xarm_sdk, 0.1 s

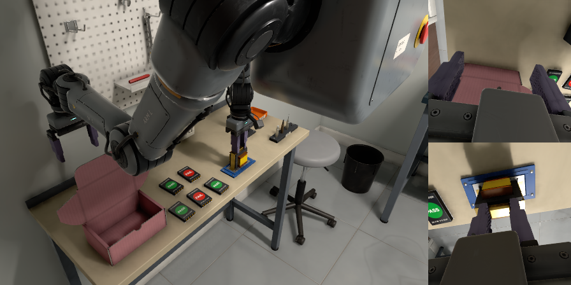R 376 -252 88, 0 -1 -100, 0 -100 1, 29. L 608 205 209, 0 0 -100, 0 -100 0, 94. Base. Camera -186 516 732, 55 -63 -55, -75 -66 0
right.set_servo_cartesian([376.4, -252.3, 88.2, 179.6, 0.1, 0.0])
right.set_gripper_position(260)
left.set_servo_cartesian([607.7, 205.2, 208.8, 180.0, 0.0, 0.0])
left.set_gripper_position(850)
base.move(0.0, 0.0, 0.0)

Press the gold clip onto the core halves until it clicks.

right.set_servo_cartesian([376.7, -251.0, 90.2, 180.2, -0.1, 0.0])
right.set_gripper_position(405)
left.set_servo_cartesian([607.9, 205.3, 208.6, 180.0, 0.0, 0.0])
base.move(-0.1, -0.1, 0.0)
